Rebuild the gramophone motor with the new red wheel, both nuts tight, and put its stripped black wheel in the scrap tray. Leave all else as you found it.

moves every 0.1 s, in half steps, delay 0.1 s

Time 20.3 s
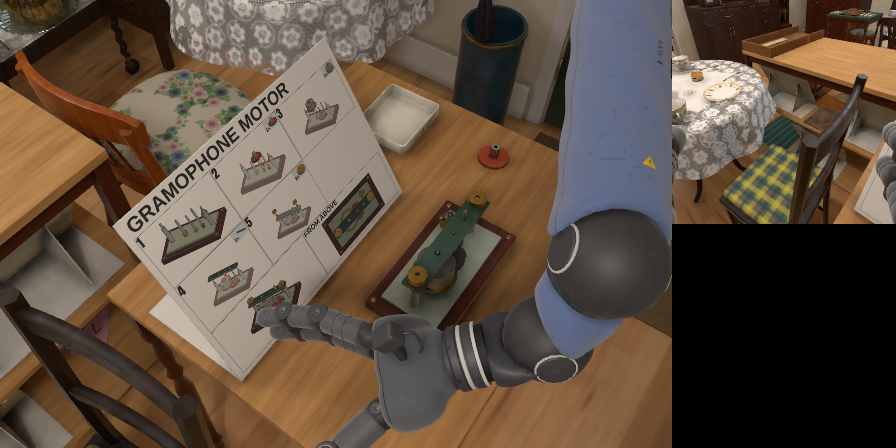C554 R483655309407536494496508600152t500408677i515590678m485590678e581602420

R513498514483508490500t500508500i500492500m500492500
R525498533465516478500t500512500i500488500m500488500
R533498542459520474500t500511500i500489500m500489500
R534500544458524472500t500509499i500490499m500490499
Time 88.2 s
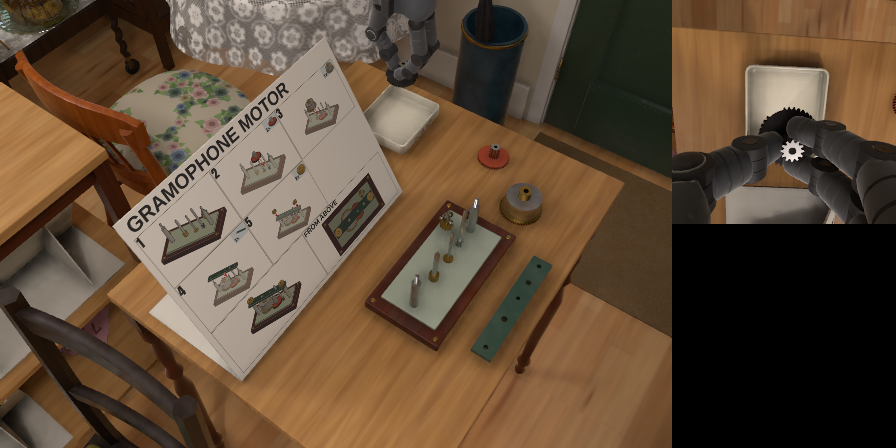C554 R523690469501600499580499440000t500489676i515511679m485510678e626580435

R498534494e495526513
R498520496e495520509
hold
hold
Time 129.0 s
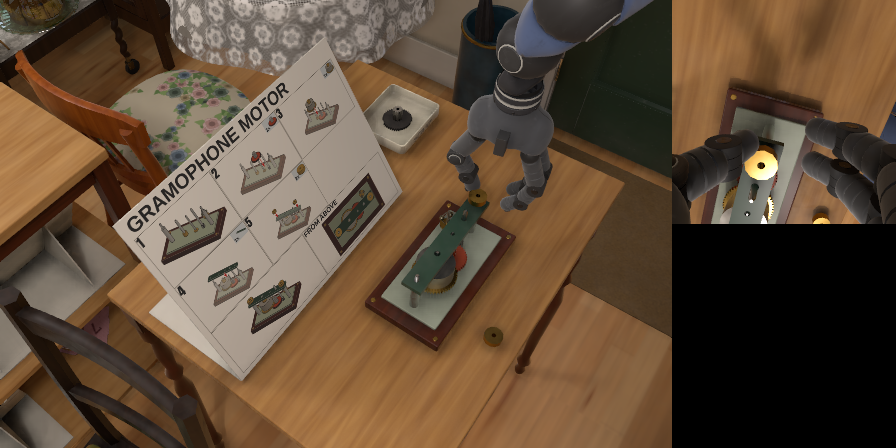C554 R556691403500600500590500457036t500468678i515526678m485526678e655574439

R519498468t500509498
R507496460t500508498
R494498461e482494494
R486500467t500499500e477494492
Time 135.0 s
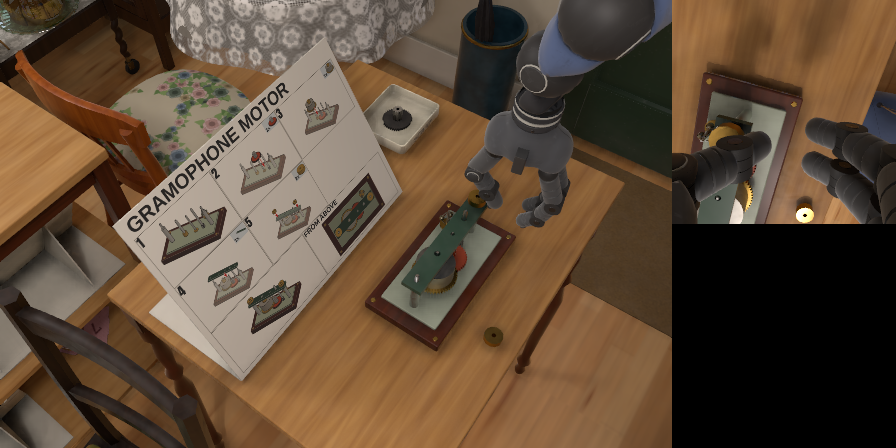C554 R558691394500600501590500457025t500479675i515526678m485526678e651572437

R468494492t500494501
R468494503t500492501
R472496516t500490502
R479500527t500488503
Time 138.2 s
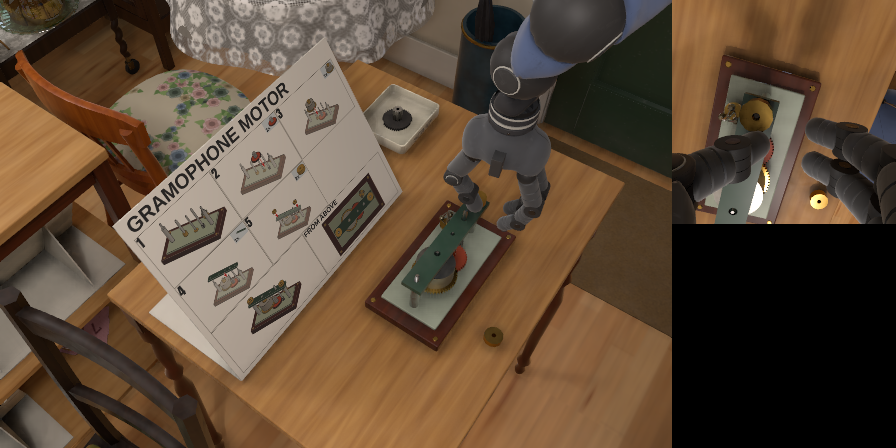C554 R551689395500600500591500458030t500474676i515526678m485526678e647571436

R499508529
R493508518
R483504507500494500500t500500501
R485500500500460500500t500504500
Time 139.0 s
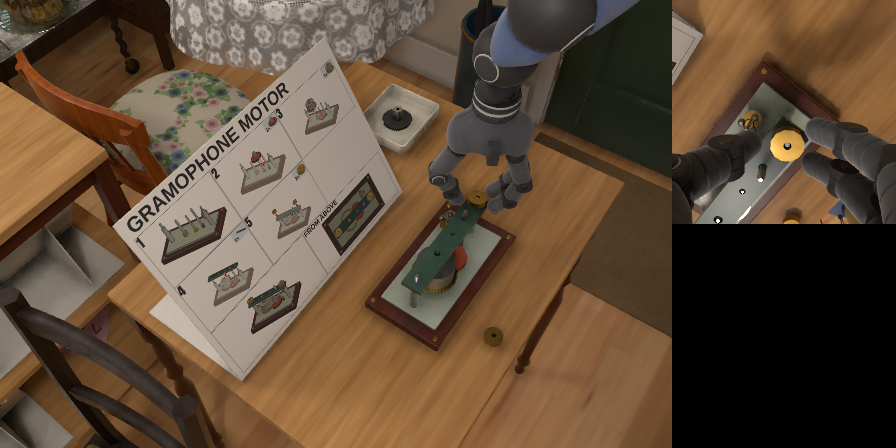C554 R548691400500600500599500513032t500471677i515526678m485526678e646569435

R498498496500478500500
hold
hold
R501498497t500503500i500498500m500497500
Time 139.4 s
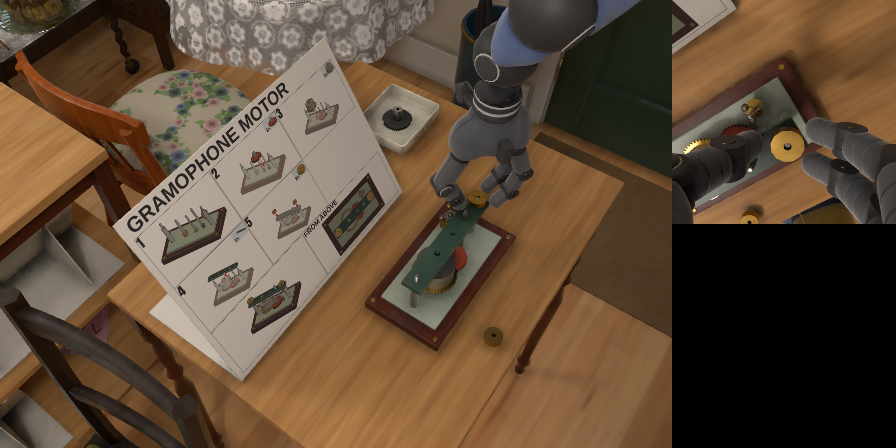C554 R548691400500600500595500531031t500472677i515526678m485526678e646569434

Rt500505500i500495500m500495500
Rt500505500m500495500
Rt500505500i500495500m500495500
Rt500505500i500495500m500495500
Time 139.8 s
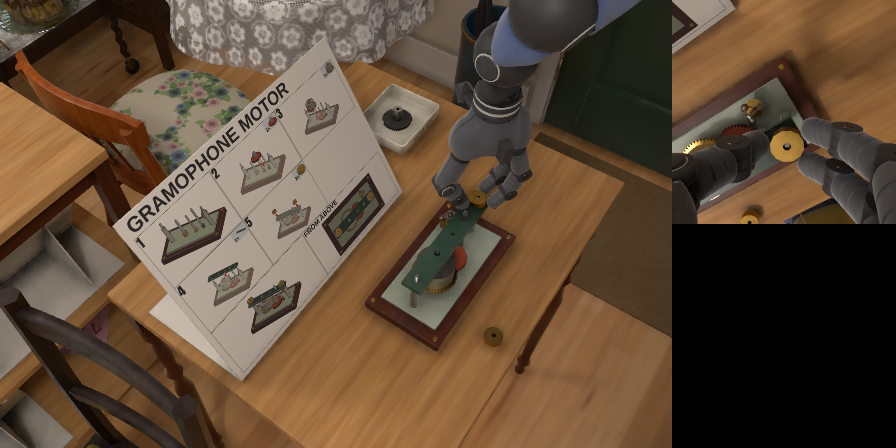C554 R548691400500600500595500531022t500477677i515522678m485521678e646569434

Rt500501500i500495500m500495500
Ri500495500m500500499
Rt500508497i500496498m500495498
Rt500516494i500491496m500489496
Rt500519492i500489495m500486495
R501496497500502500500t500516494i500490496m500488496
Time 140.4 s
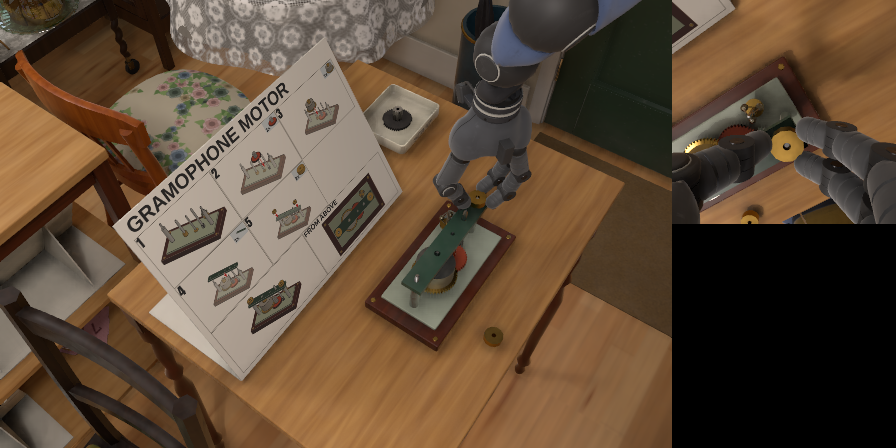C554 R548691400500600500595500531016t500480676i515519678m485519678e646569434

R502496499500530500500
R500496500501566502500e502514510
R500496500501584502500t500517493i500488496m500488496
R500496500500588500500t500519492i500487495m500486495e501516513
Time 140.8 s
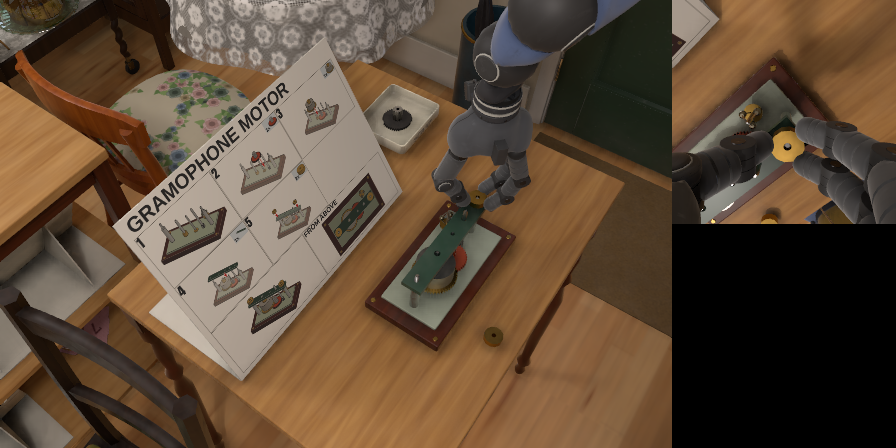C554 R548691400500600500600500498016t500480676i515518678m485519678e646571436

R500496500500588500500t500521491i500485494m500484494
R501496497502588499500
R501496497500588500500t500520491i500486494m500485494e499516509
R501496497500586500500t500516494i500490497m500488496
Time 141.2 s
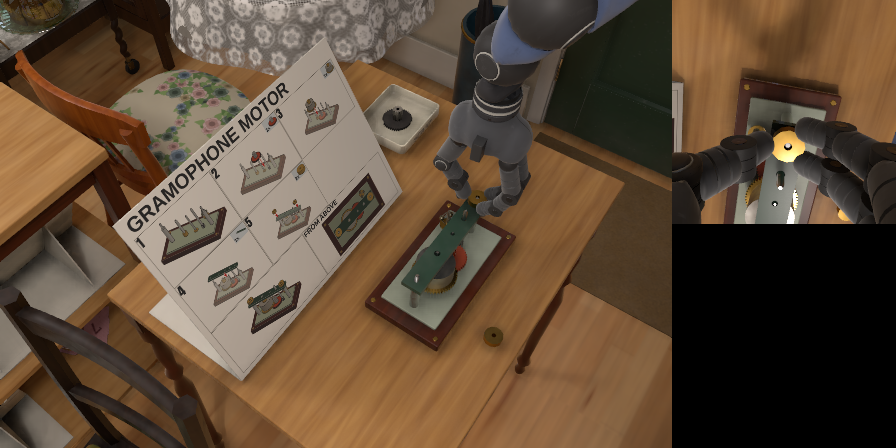C554 R548692401500600500576500435015t500481676i515518677m485519678e646574438

R501496497500558500500t500518493i500488496m500486495
R498496496500522500500t500520492i500488496m500484494
Rt500520491i500488495m500482493
hold
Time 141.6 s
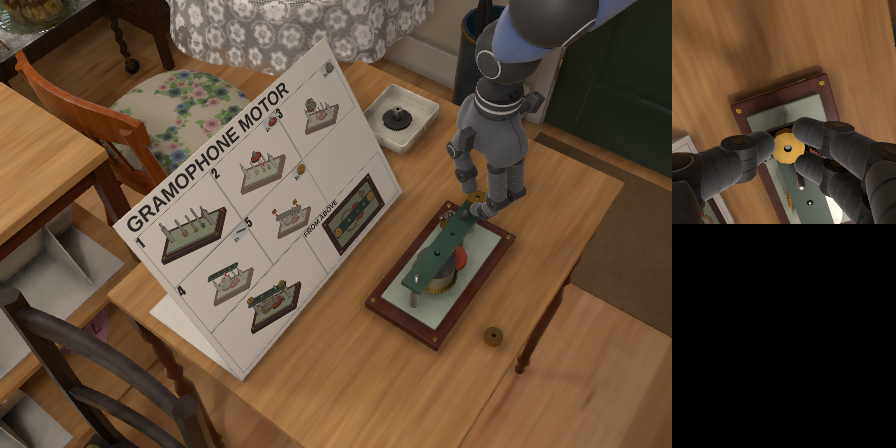C554 R549692401500600500550500413015t500481676i515516677m485520678e646576439

Rt500517493i500490496m500484494
Rt500507497i500496498m500493498
Rt500499500i500501500m500501500
Rt500498500i500502500m500502500
Rt500497500i500503500m500503500
Rt500497500i500504500m500504500
Rt500494500i500508500m500505500
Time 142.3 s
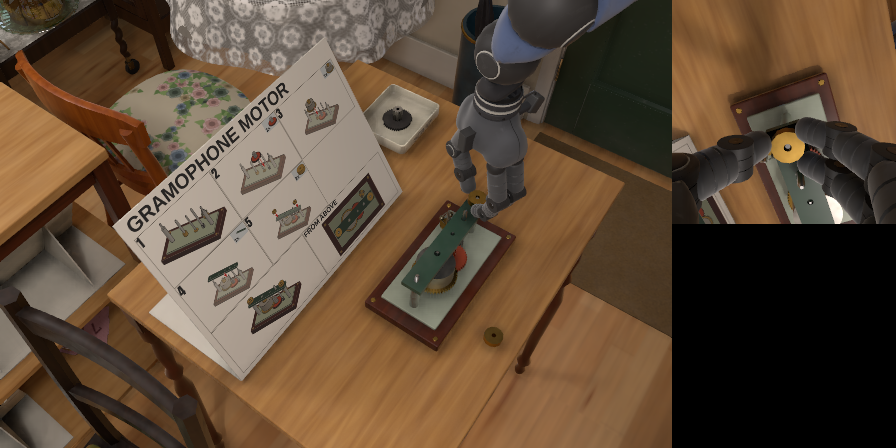C554 R548691401500600500550500413022t500477676i515520678m485523678e646576439

Ri500508500m500503500
Rt500497500
Ri500502501
R501496497
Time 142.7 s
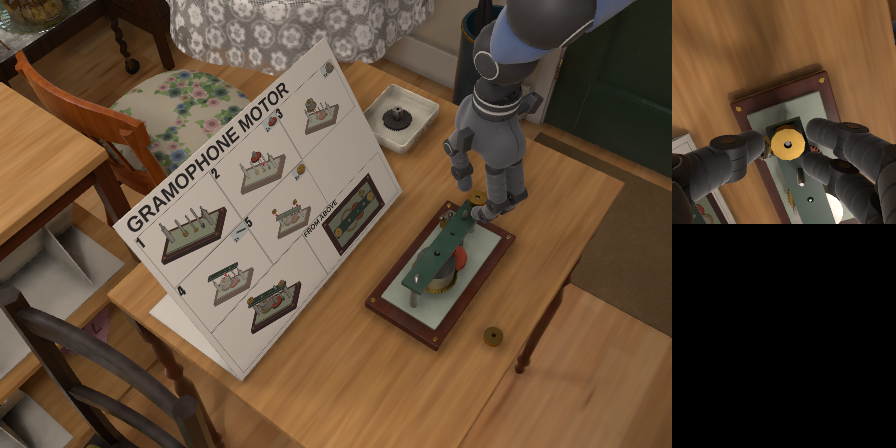C554 R548691401500600500550500413032t500473677i515527678m485526678e646576439

R501482497i500499500
R502462495i500499500
R505456472500490500500e509476485
R506460443500474500500e498470479
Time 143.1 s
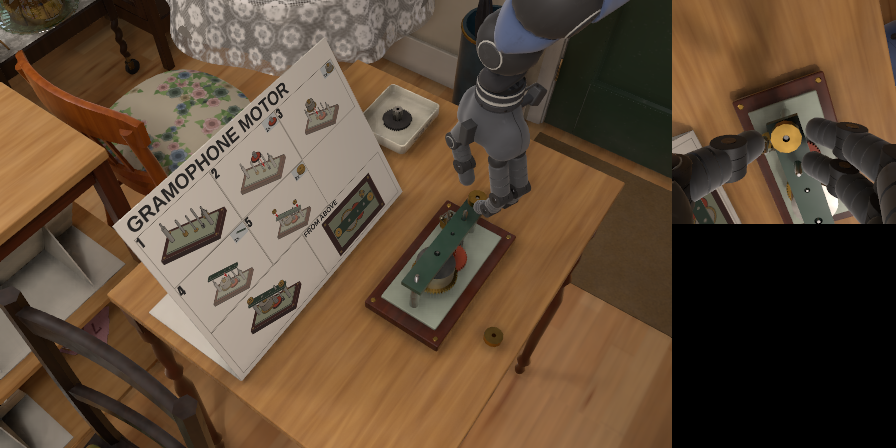C554 R549685399500600500553500415031t500473677i515526678m485526678e648572437

R505474420500456500500e482474479
R504490407500442500500e471478478
R506500402500438500500e465482478
R506498402499436498500e462482477
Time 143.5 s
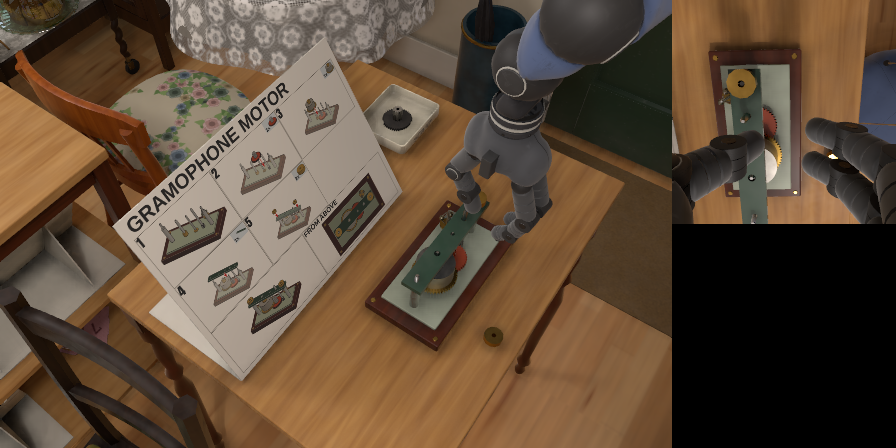C554 R550682379499600501582501443031t500473677i515526678m485526678e641566431

R507502404499436498500e459484476
R507508404498436501500e459488476
R506532417498436501500
R504558437497436499500
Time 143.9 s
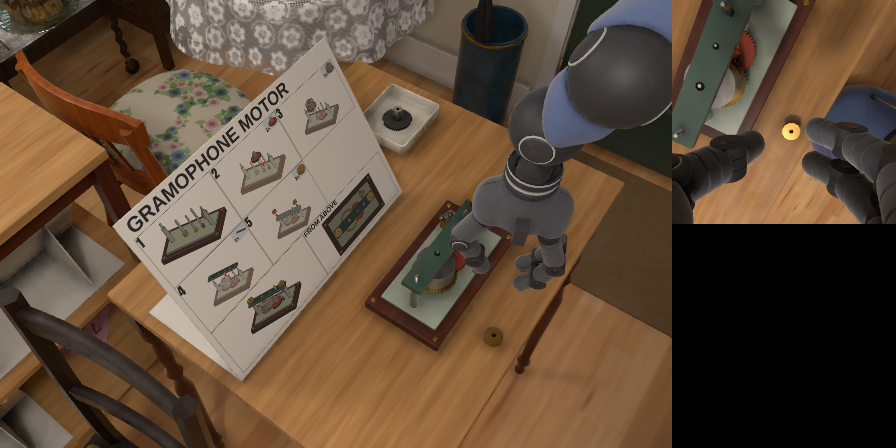C554 R551686359499600501599501489031t500473677i515526678m485526678e630562425

R502574464497440499500
R502574484498448501500e461536510
R502560495498464501500
R501542497500482500500
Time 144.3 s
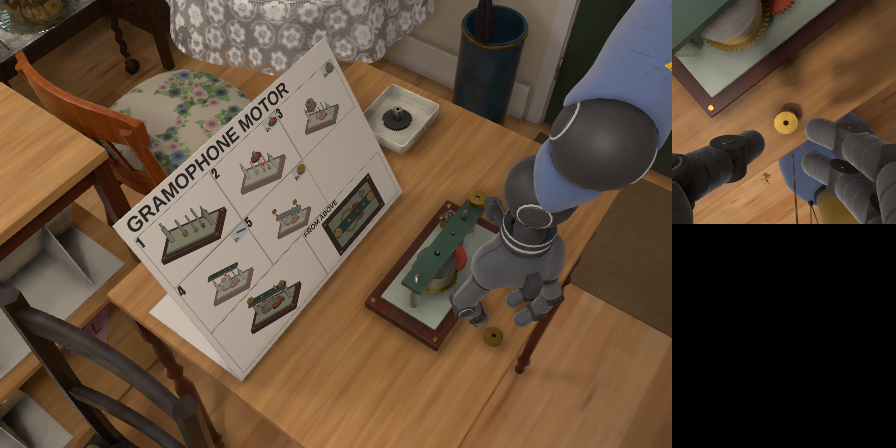C554 R551702355500600500596500527031t500473677i515526678m485526678e620569426

R501524497500494500500
hold
hold
R500522496
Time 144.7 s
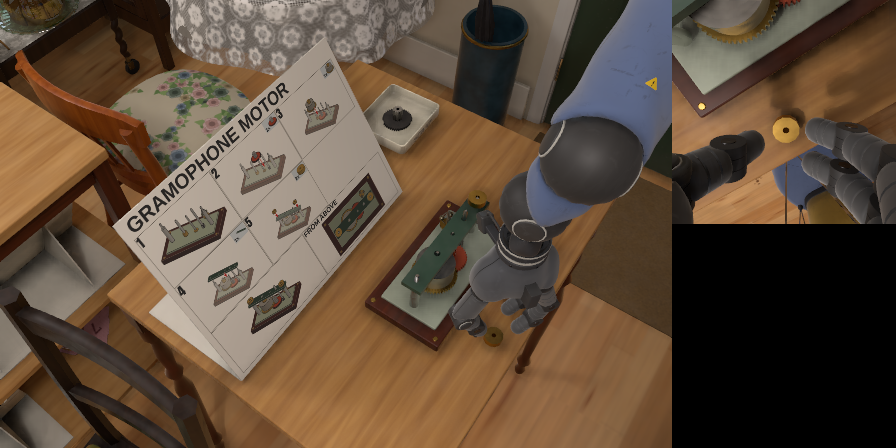C554 R551705355500600500595500530031t500473677i515526678m485526678e618571426

R500546496
R498548496
R500534496e482522503
R502516495
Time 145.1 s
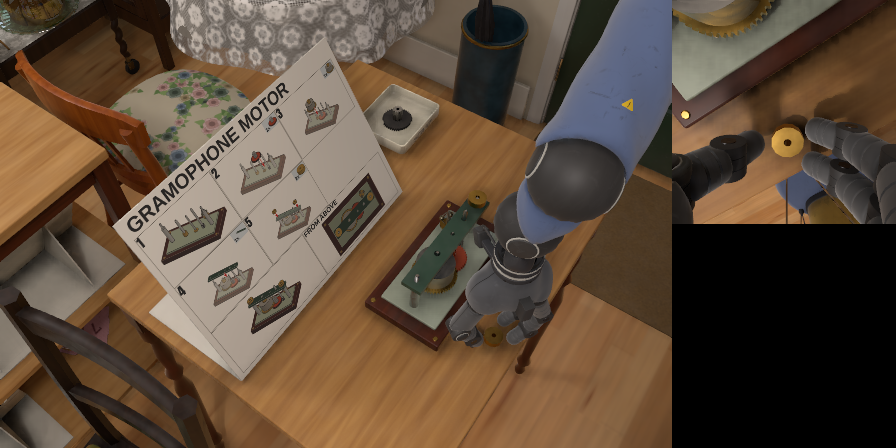C554 R551715354500600500595500530031t500473677i515526678m485526678e612577428

hold
hold
hold
Rt500504500i500496500m500495500
Rt500505500i500495500m500494500
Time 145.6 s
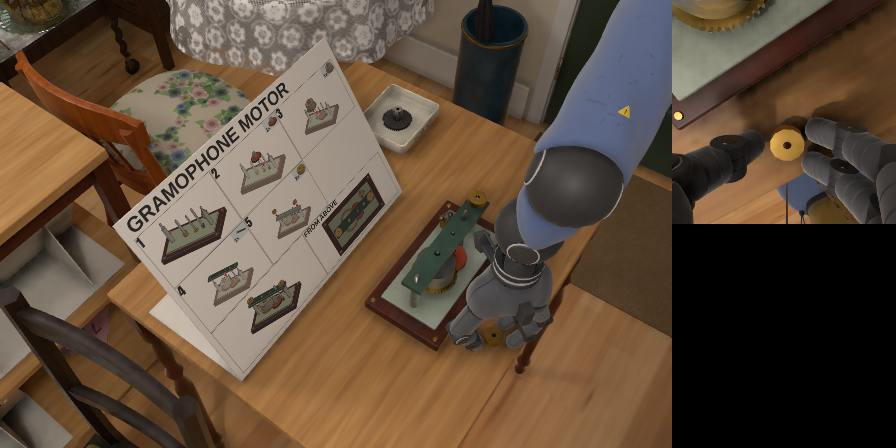C554 R551715354500600500595500530030t500473677i515526678m485526678e612578428

R499498498t500505500i500495500
Rt500505500i500495500m500494500
Rt500505500i500495500m500494500
Rt500500501i500499500m500494500
Rt500503499i500497499m500497499
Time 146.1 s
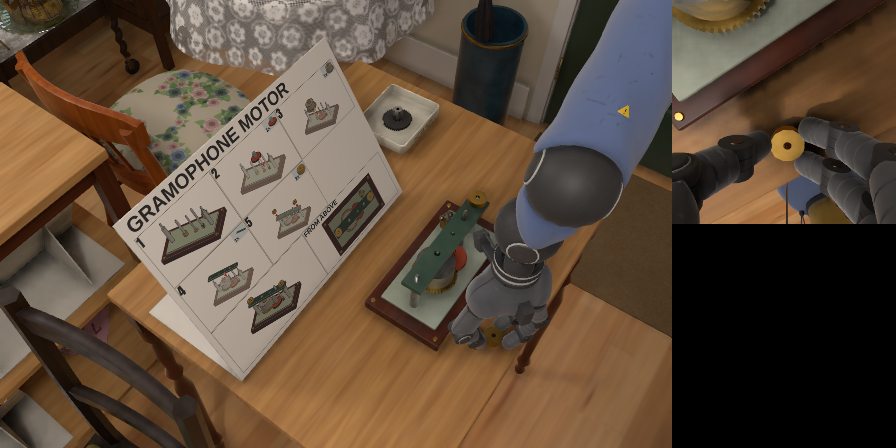C554 R551715354500600500595500530019t500479677i515521679m485519679e612577428

Rt500507497i500495498m500495498
R499498498t500511495i500492497m500493496
R499488498t500507497i500495498m500495498
R501472497
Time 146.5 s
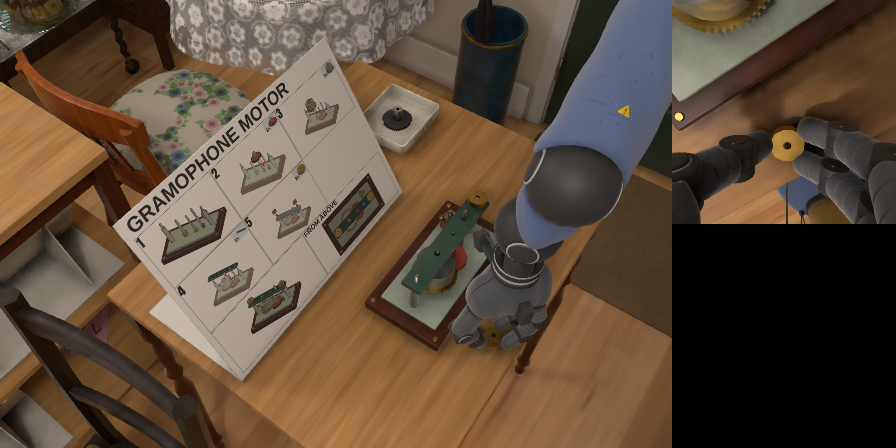C554 R551715354500600500595500530017t500480676i515520678m485519678e613577428

R501452497
R501436497m500495498
R500422496e543454488
R497410499t500507498i500494498m500494498e548448484
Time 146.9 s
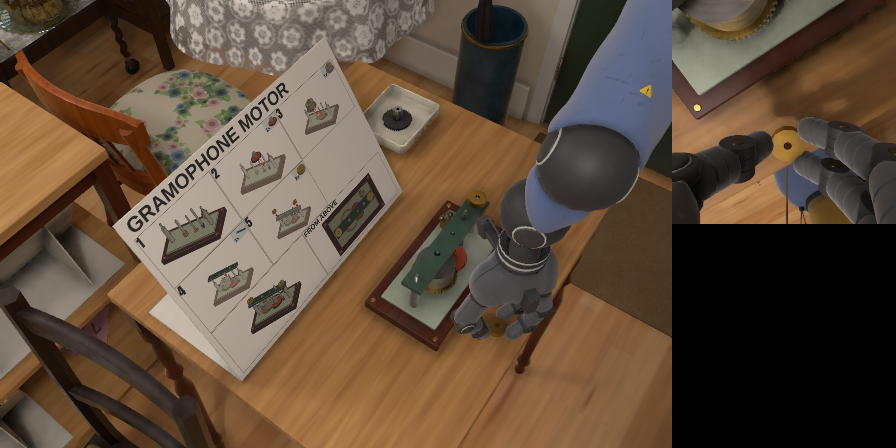C554 R551704354500600500595500530017t500480676i515520678m485519678e620569426

R490406502t500508497i500493498e545452483
R477414508t500509497m500493498e534462483
R449438518e506478484
R425464528e478494485
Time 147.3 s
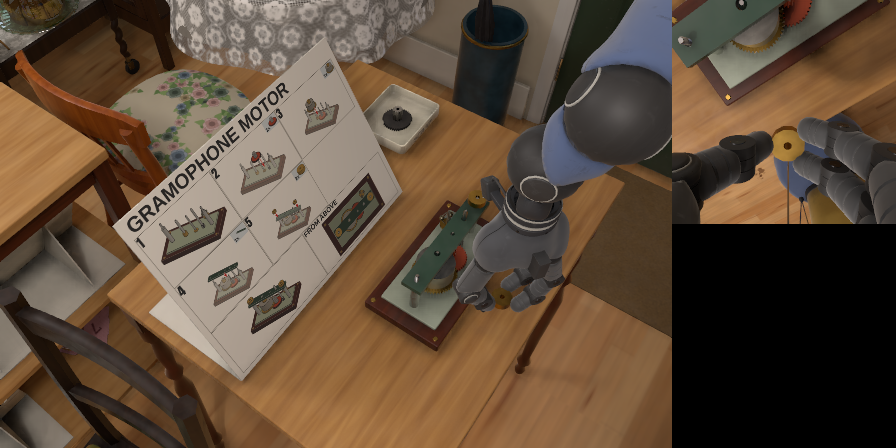C554 R547684356499600500595501530017t500480676i515520678m485519678e627560421

R414484533e463504485
R415496534e457508486
R426506530
R440512523
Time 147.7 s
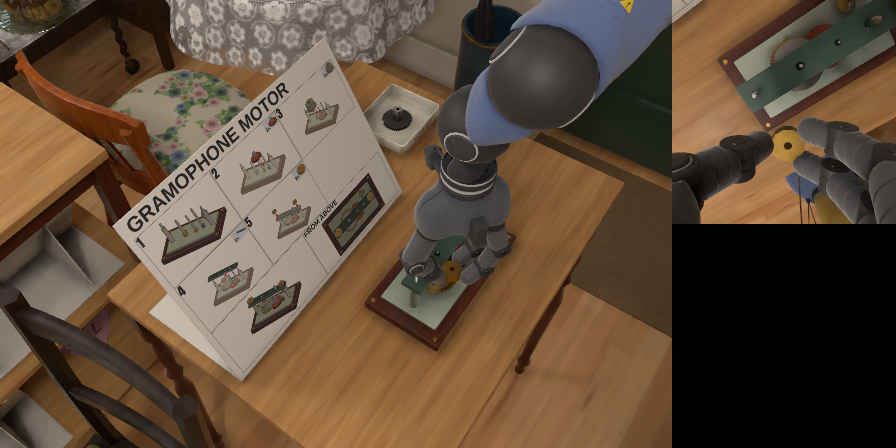C554 R529682364501600499595499530017t500480676i515520678m485519678e617561418

R464522513
R488526503
R498518496
hold
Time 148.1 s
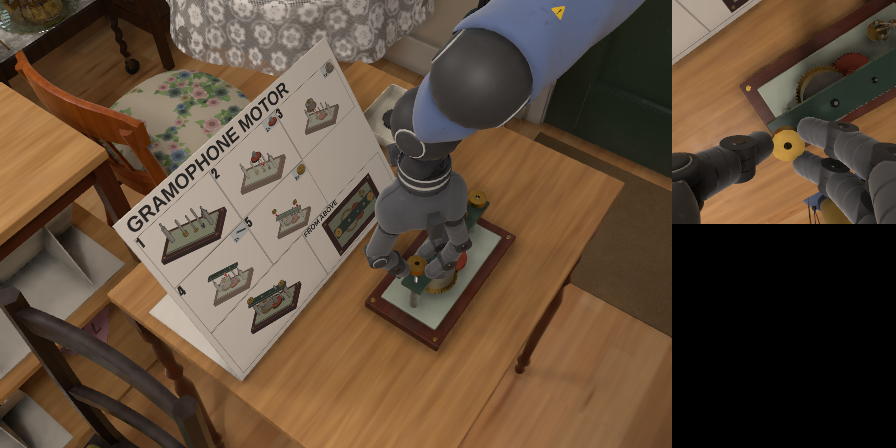C554 R522687367501600500595500530017t500480676i515520678m485519678e613565418

hold
hold
R501498497502500499500
R503500497504500498500
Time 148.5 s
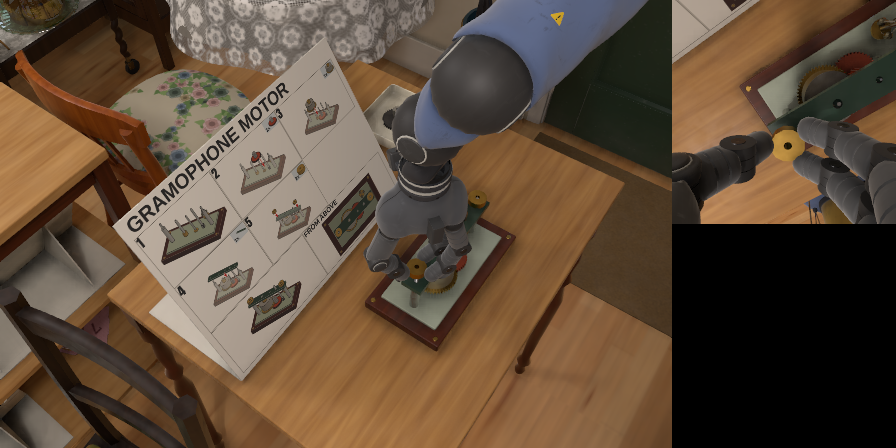C554 R522687367500600500595500530017t500480676i515520678m485519678e613564418

R500502496
R500504496
R501504497
R501504497
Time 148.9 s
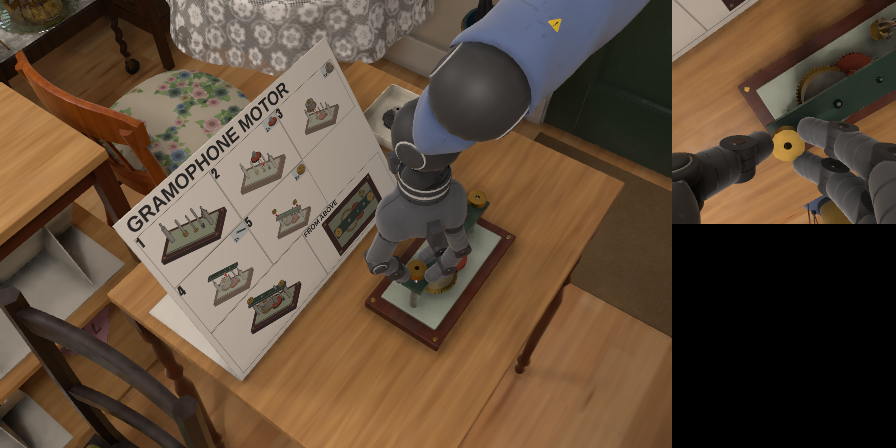C554 R523688367501600501595499530017t500480676i515520678m485519678e612565418

R501506497
R501506497
R499506498
R499506498
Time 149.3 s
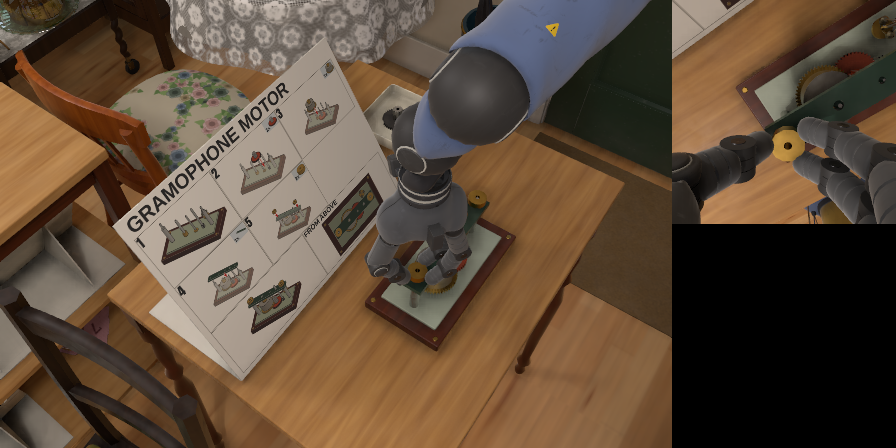C554 R523690367501600501595499530017t500480676i515520678m485519678e611566418

R499504498
hold
R499498498
hold
R499498498500506500500
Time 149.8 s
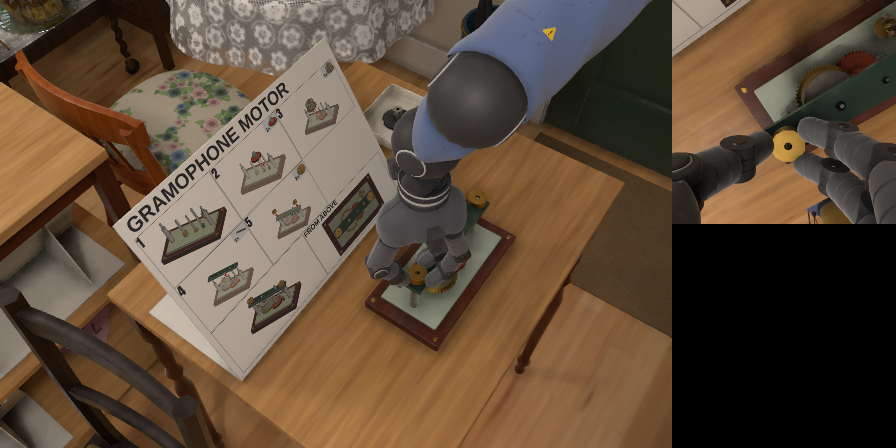C554 R523691367501600501595499530017t500480676i515520678m485519678e611566418

R497498499500540500500e498510505
R498498501501578502500
R498498501503594501500
R498500501503590501500t500507497i500492497m500492497e494522516
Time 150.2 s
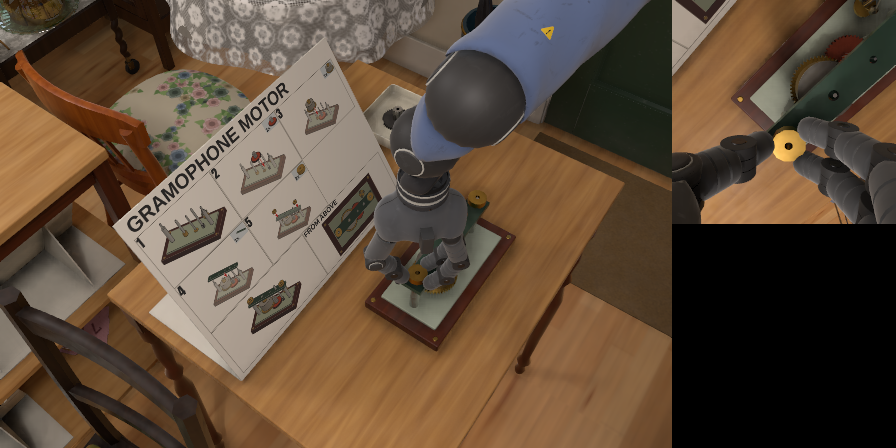C554 R523691367501600501600499490017t500480676i515520678m485519678e610570421

R499498498501554502500
R499498498500518500500
hold
hold
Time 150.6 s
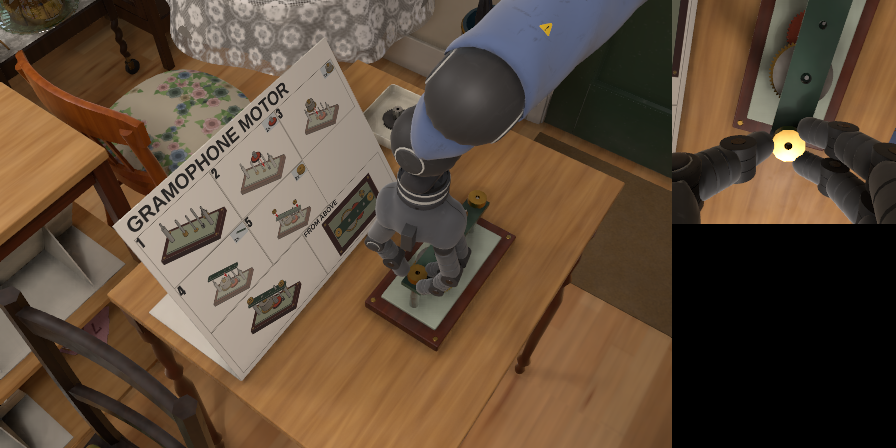C554 R523691367501600501591499458016t500480676i515520678m485518678e610571422

Rt500504499i500496499m500497499
Rt500499500i500499500m500499500
Rt500498500i500501500m500501500
Rt500497500i500503500m500502500
Rt500496500i500504500m500504500
Rt500495500i500505500m500506500
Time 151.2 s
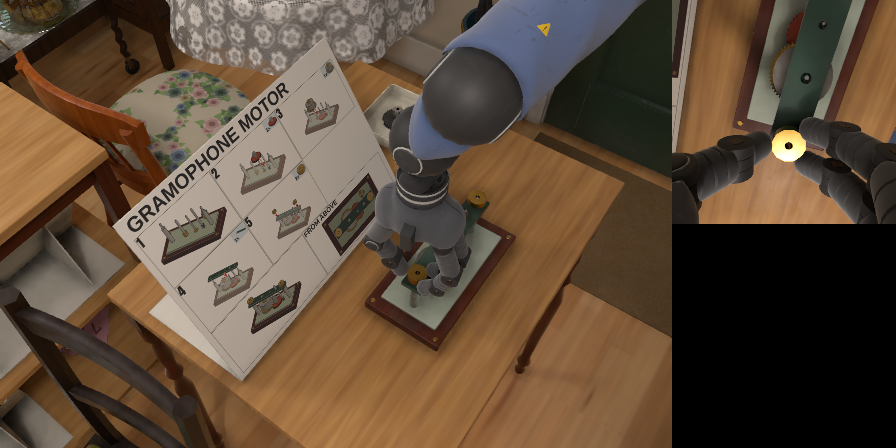C554 R522691367501600501591499458022t500478676i515523678m485521678e610571421

Rm500506499
Ri500502500m500504500
R501498497m500501500
Rt500499500
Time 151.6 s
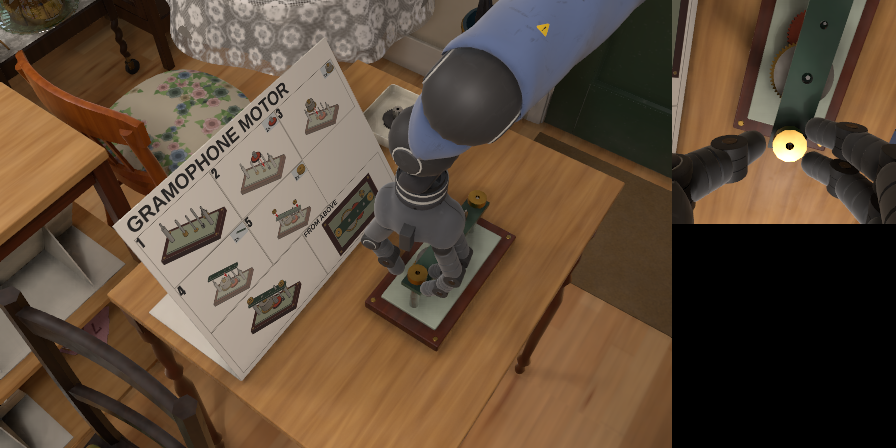C554 R522691367501600501591499458031t500473676i515527678m485527678e610571422

R507496495i500499500
R518494492499500503500
R524494496
R524496509
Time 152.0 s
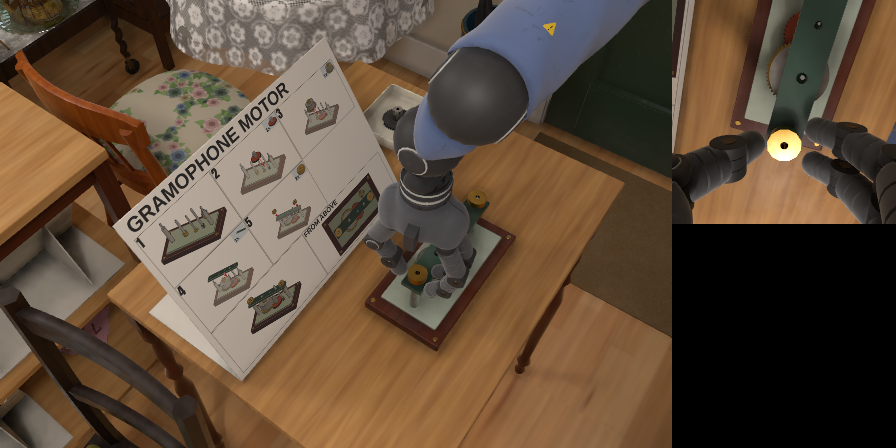C554 R525690367500600500591500458033t500471677i515526678m485526678e613571423

R525498513500500500500
R530498509t500505499
R534498498t500506499
R532498484t500507499e516498506
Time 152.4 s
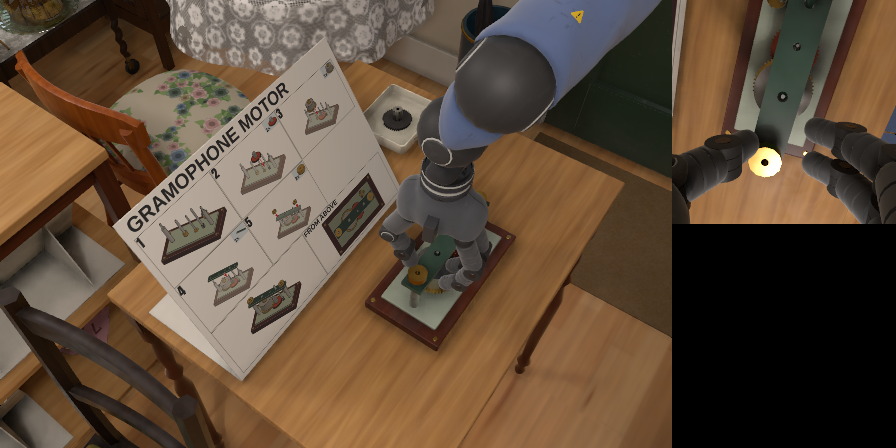C554 R530690370499600500591501458035t500468677i515526678m485526678e619571427

R523498473t500508499e506496499
R511498465t500507499e493498494
R499498463t500503500
R489498465t500499500
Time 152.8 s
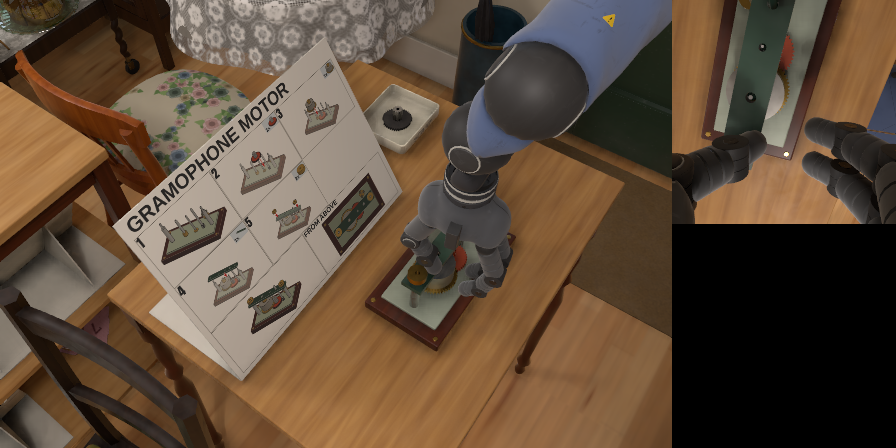C554 R535690365499600501590501457026t500477676i515526678m485526678e618570425

R483500470t500496501
R477500477t500495501
R472500486t500493502
R468498496t500492502
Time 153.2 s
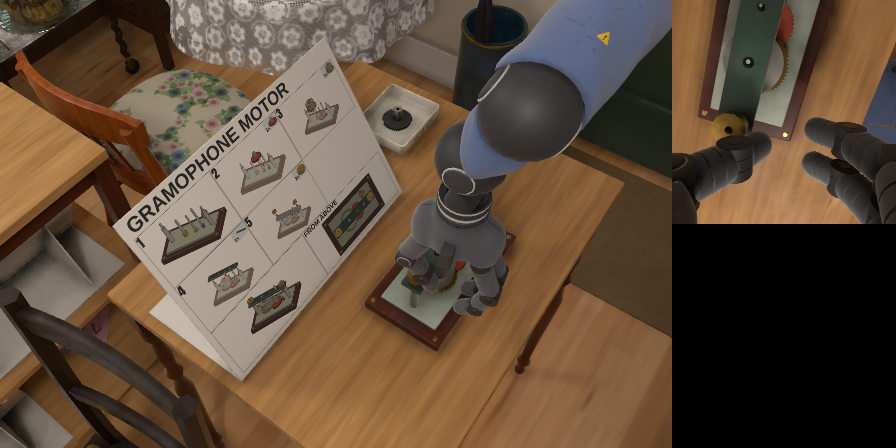C554 R531690359500600500591500458025t500479675i515526678m485526678e613570422

R469498509t500491502
R475500524t500489502
R487500532t500489502
R500500535t500492502e515502511
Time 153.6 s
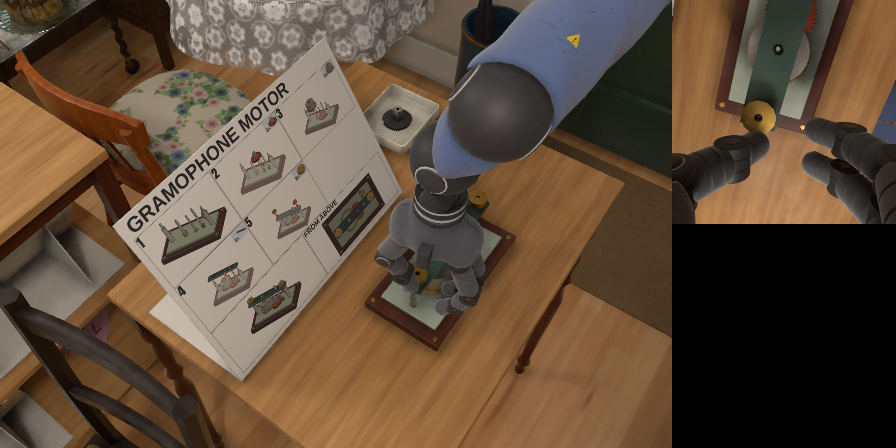C554 R525690361500600500591500458032t500472676i515526678m485526678e611571422

R509500531e521500513
R517498523t500501500
R522498517t500503500
R528498510t500504500
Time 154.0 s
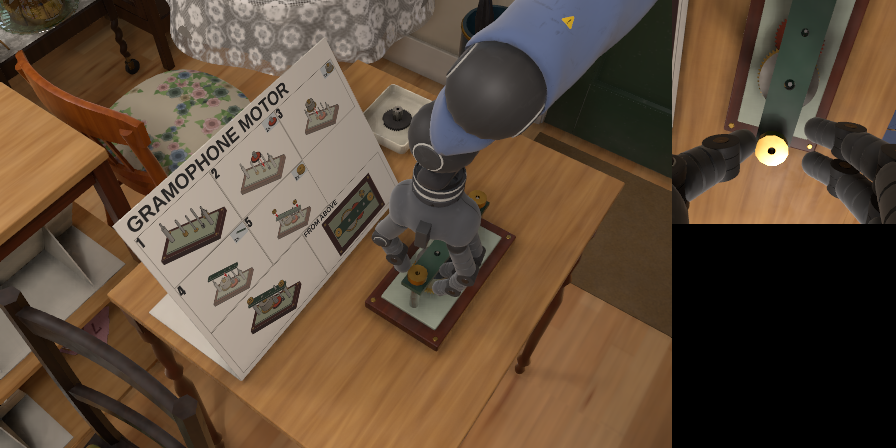C554 R528690368500600500591500458038t500466678i515526678m485526678e616571425

R530498500t500505499
R529498486t500506499
R522498475t500507498
R511498465t500508498
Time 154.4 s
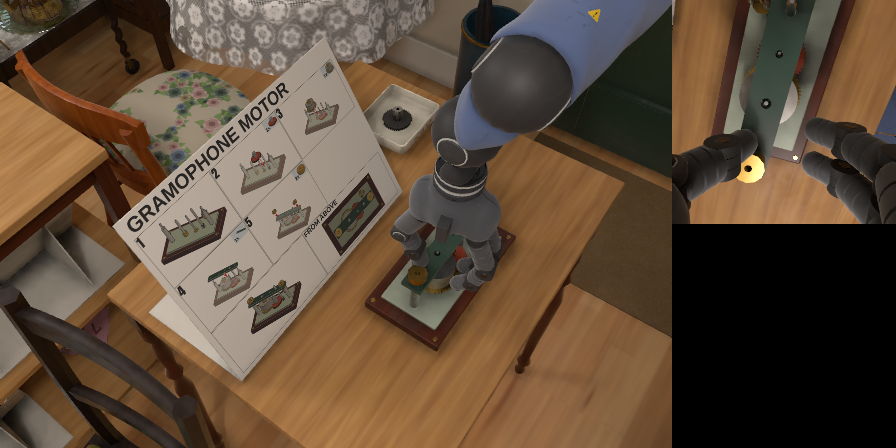C554 R534691369500600501590501457036t500467678i515526678m485526678e620571427

R499498461t500506498
R487498460e479496487
R481498467t500499501
R476498475t500496502
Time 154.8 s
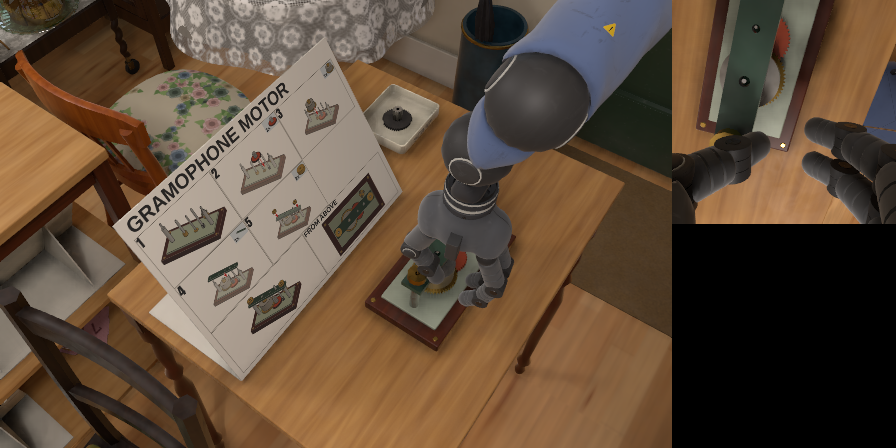C554 R534690361500600501590501457025t500478675i515526678m485526678e615569423

R471498488t500495502
R469498498t500494502
R469500509t500491502
R475500522t500489503
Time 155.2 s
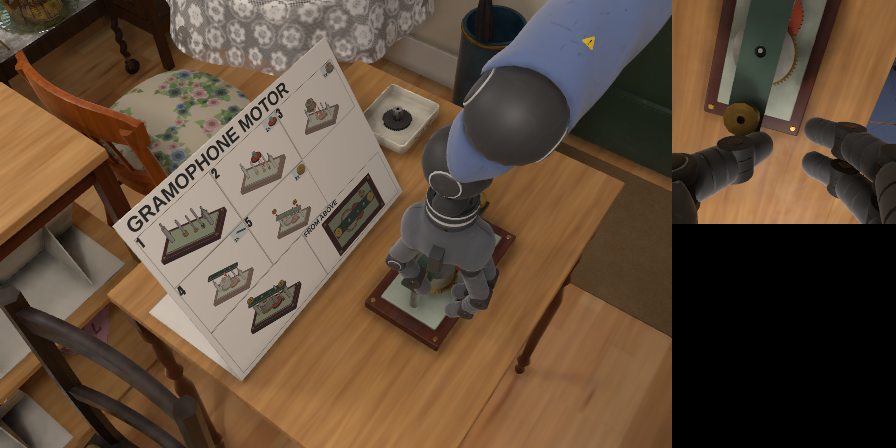C554 R528690359500600500591500458024t500480675i515526678m485526678e610570421

R487500532t500488503
R501500537t500490503
R510502533t500496501
R517498523t500501500e523500514
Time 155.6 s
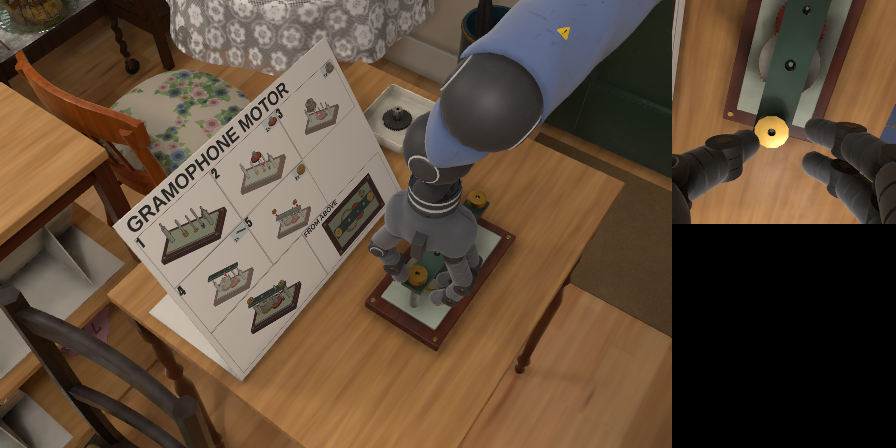C554 R525691366500600500591500458037t500466678i515526678m485526678e613571424

R522496515t500502499e525498513
R528498510t500504499e526500515
R530500500t500505499
R529498487t500506499
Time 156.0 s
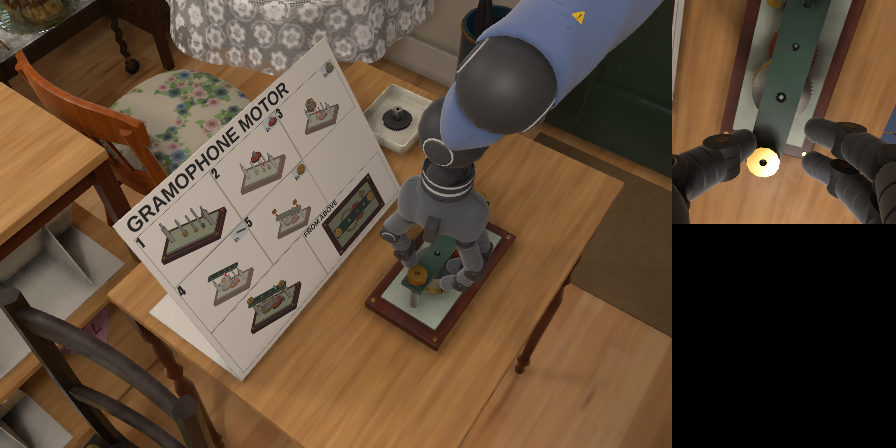C554 R531691370499600500591501458037t500467678i515526678m485526678e619570426

R522498475t500507498
R513498464t500508498
R500496459t500507498
R488496462
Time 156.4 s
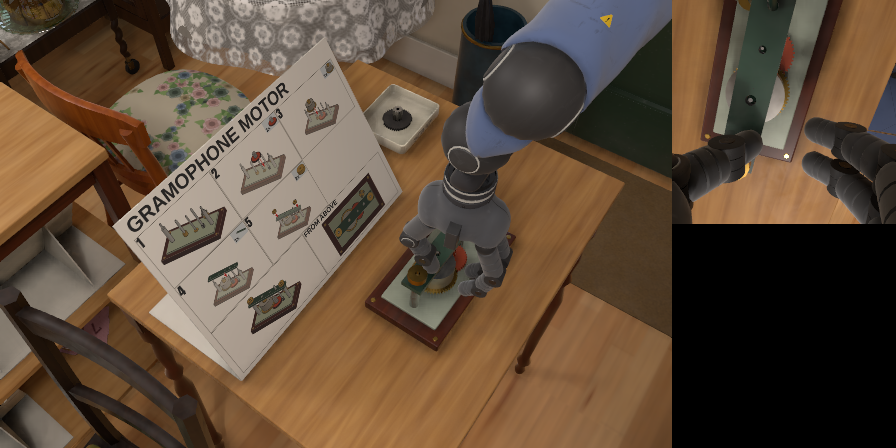C554 R535691365500600501590501457028t500475676i515526678m485526678e618570425

R480500469
R475500478t500497501
R472498486t500495502
R468498496t500493502e481502491
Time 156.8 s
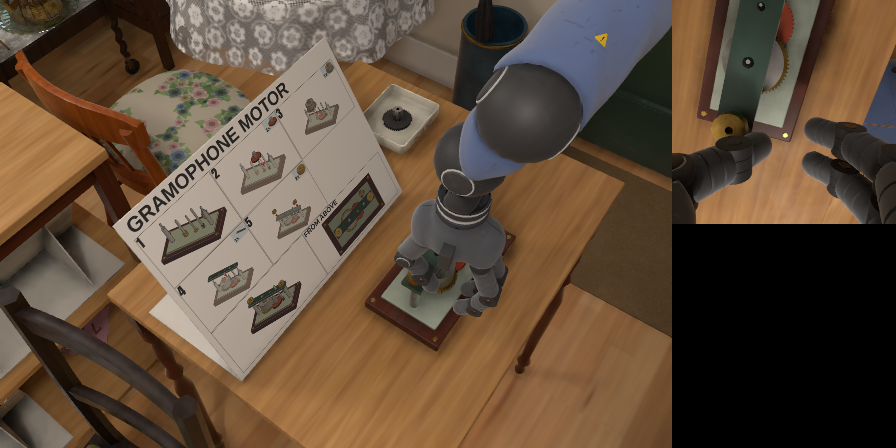C554 R531691359500600501591500458024t500479674i515526678m485526678e612570422

R469500509t500491503e489502494
R475500522t500489503
R486500532t500487504
R499502538t500488504
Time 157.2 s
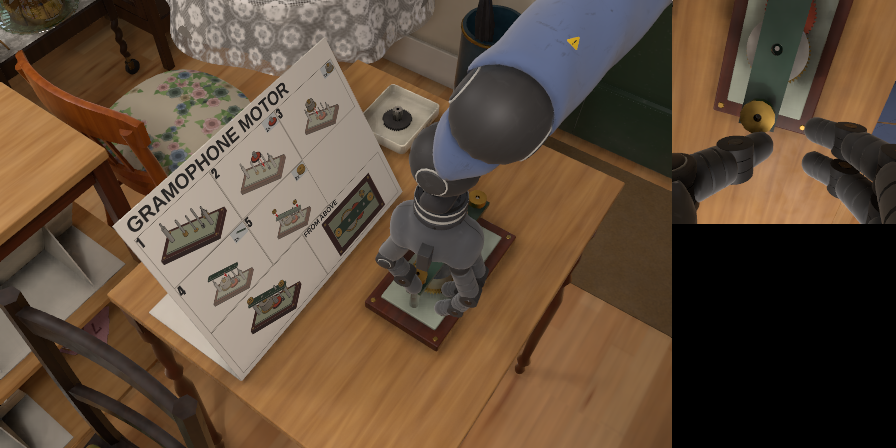C554 R525690361500600500591500459028t500475675i515526678m485526678e611570422

R511502535t500494502
R517498525t500499500
R522496515t500503499
R527498508t500506499
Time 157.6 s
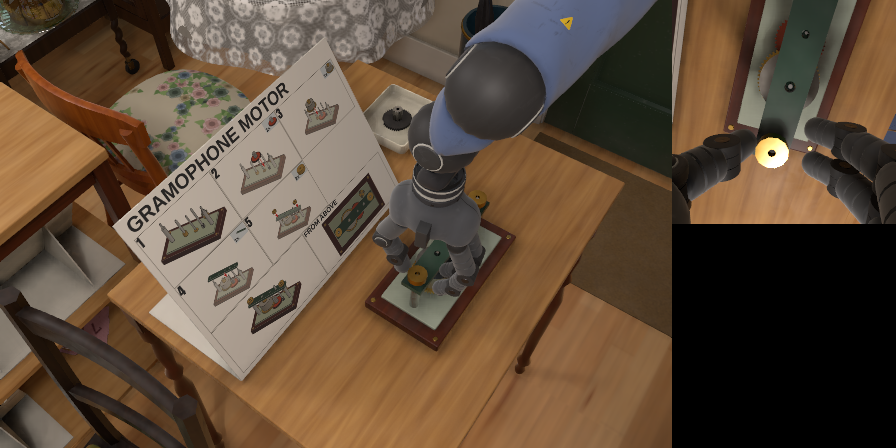C554 R528691369500600500591500458038t500466678i515526678m485526678e616571425

R530498498t500506498
R529498487t500507498e516496506
R522498475t500508498
R513498464t500508498
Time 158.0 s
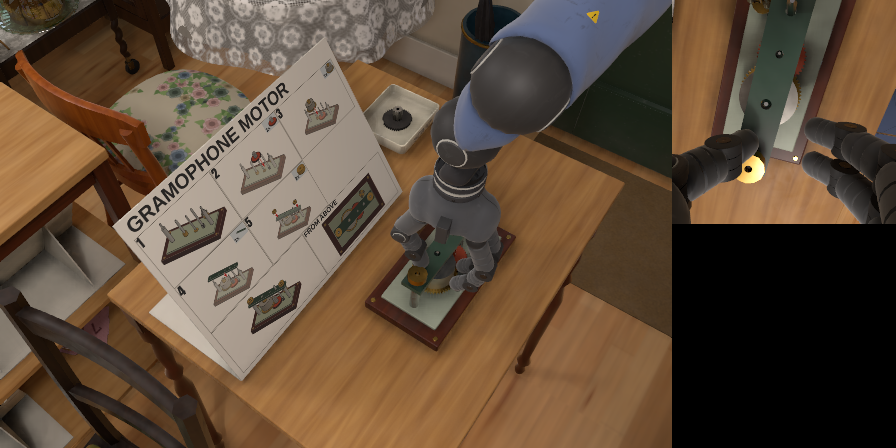C554 R534691369499600500590501457034t500470677i515526678m485526678e620570426

R499498463t500504499
R489498463
R483498470t500497501
R476500475t500495502
